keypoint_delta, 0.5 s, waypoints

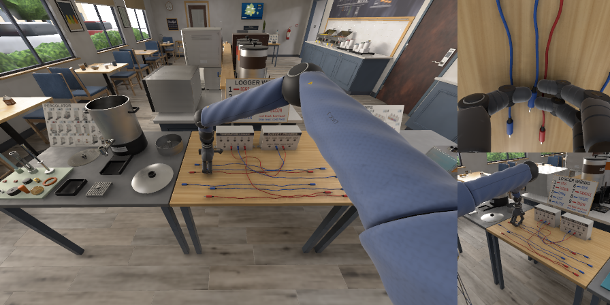R -124 705 680, -4 100 -2, 0 -2 -100, 6, tips 0 -15 159, 15 15 160, -15 12 160. Base. Camera 710, 0 64 77, 100 0 0

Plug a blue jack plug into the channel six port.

R500500499500499498500500507t500498500i500491500m500502500 B500501500
